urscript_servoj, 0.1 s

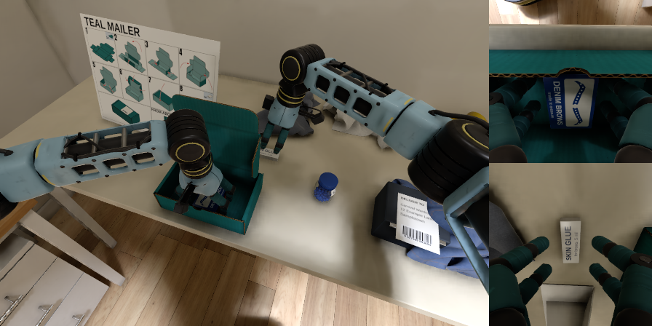R joints 81 14 -80 56 84 -83 -122, 600 -58 849, 5 17 -98, -96 29 0, 46, tips 18 -31 131, 19 31 131, -19 31 131, -19 -31 131. L joints 73 39 -84 113 72 -88 -35, 430 100 814, 8 -3 -100, 30 95 0, 75, tips 18 45 131, 19 -46 131, -19 -45 131, -19 45 131. Torso joints 611. Base. Head 2 50. Camera 131 3 1307, 64 2 -77, 4 -100 0
servoj([1.4200, 0.2441, -1.3938, 0.9834, 1.4621, -1.4546, -2.1321]) # right
rq_move(150) # right
set_thumb([0.018, -0.031, 0.131]) # right
set_index([0.019, 0.031, 0.131]) # right
set_middle([-0.019, 0.031, 0.131]) # right
set_ring([-0.019, -0.031, 0.131]) # right
servoj([1.2791, 0.6833, -1.4595, 1.9647, 1.2602, -1.5378, -0.6068]) # left
rq_move(85) # left
set_thumb([0.018, 0.045, 0.131]) # left
set_index([0.019, -0.046, 0.131]) # left
set_middle([-0.019, -0.045, 0.131]) # left
set_ring([-0.019, 0.045, 0.131]) # left
set_torso([0.611])
set_base([0.000, 0.000, 0.0000])
set_head([0.0357, 0.8707])

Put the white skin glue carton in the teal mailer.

servoj([1.4192, 0.2432, -1.3942, 0.9829, 1.4606, -1.4531, -2.1297]) # right
servoj([1.2790, 0.6827, -1.4594, 1.9638, 1.2604, -1.5376, -0.6070]) # left
rq_move(80) # left
set_thumb([0.018, 0.046, 0.131]) # left
set_middle([-0.019, -0.047, 0.131]) # left
set_ring([-0.019, 0.046, 0.131]) # left
set_base([0.000, 0.000, 0.0002])
